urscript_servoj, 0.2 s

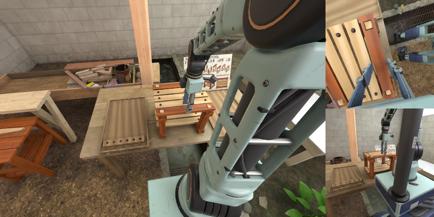R joints 18 6 9 120 -1 54 82, 402 -63 995, 1 0 -100, -100 1 -1, 50. Torso joints 325. Base. Camera -3 123 1458, 65 -10 -75, -15 -99 0
servoj([0.3124, 0.1108, 0.1535, 2.0923, -0.0186, 0.9340, 1.4322])
rq_move(162)
set_torso([0.325])
set_base([0.000, 0.000, 0.0000])

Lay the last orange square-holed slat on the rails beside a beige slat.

servoj([0.3092, 0.1145, 0.1545, 2.0839, -0.0243, 0.9478, 1.4354])
set_base([0.000, 0.000, -0.0004])
